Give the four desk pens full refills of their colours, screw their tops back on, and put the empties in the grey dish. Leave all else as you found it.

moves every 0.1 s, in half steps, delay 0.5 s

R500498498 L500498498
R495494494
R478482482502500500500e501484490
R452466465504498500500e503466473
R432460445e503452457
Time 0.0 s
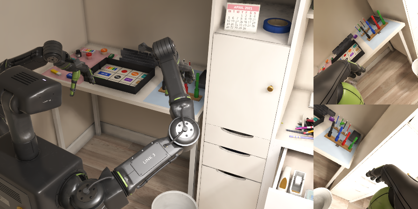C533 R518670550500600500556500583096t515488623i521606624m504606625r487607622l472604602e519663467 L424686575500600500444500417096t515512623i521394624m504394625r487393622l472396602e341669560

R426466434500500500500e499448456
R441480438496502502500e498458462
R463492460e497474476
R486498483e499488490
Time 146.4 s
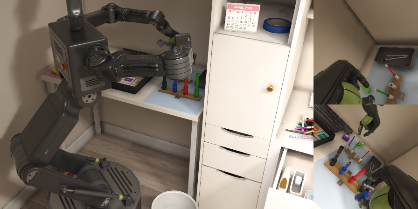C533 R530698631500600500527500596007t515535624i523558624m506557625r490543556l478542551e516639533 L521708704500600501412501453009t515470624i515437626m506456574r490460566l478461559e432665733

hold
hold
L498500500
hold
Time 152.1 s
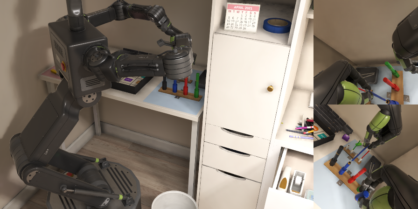C533 R530698631500600500527500596007t516536624i524558625m505557625r490543556l478542551e517639533 L525690665500600500401500483000t515462625i516446626m506456566r490458558l478459553e451655718

L494506501
L496512500
hold
L496502500
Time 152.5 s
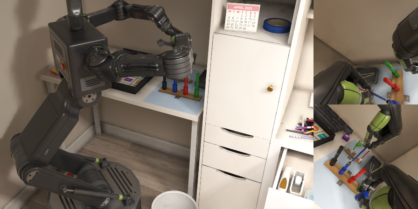C533 R530698631500600500527500596007t516536624i524558625m505557625r490543556l478542551e516639533 L525690665500600500401500483000t515462625i516446626m506456566r490458558l478459553e451655718

hold
hold
L498504500
L498512500
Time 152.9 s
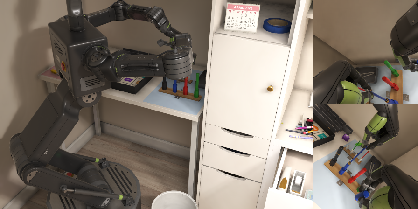C533 R530698631500600500527500596007t516536624i524558625m505557625r490543556l478542551e516639533 L524692665500600500402500483000t515462625i516446626m506456566r490458558l478459553e451656719

L496520502
L496526502
L494544503
L492562503
L492570505e491532507
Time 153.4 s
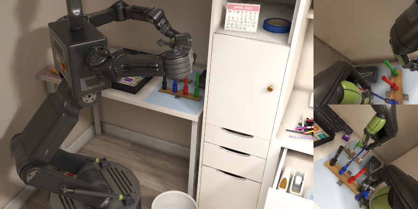C533 R530698631500600500527500596007t516536624i524558625m505557625r490543556l478542551e517639533 L524694665500600500402500483000t515462625i516446626m506456566r490458558l478459553e451657719

L492568503
L494550503
L496532500
L498514500
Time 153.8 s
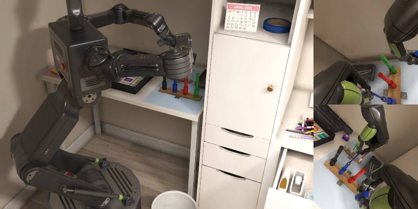C533 R530698631500600500527500596007t516536624i524558625m505557625r490543556l478542551e517639533 L523703665499600500401499483000t515462625i516446626m506456566r490458558l478459553e450663720

hold
hold
Ri498493498m501496499 Lt501493498i501507498
L498490500t500498499i500502499
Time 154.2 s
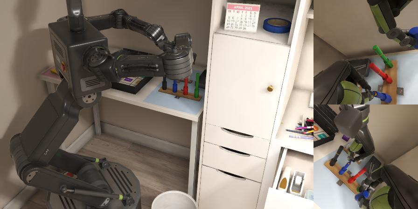C533 R530698631500600500527500596007t516536624i524558625m505557625r490543556l478542551e516639533 L523715666499600500401500483000t515462625i516446626m506456566r490458558l478459553e449668720

L498470500500504500500t500501500i500499500
R496498502500502500500 L494452505500510498500t501503500i500497500
R494498517500504500500 L482444518500516498500t500505500i499495500
R490496535500506500500 L468446536500520500500t500509499i499491499m500501503r500500502l500501502
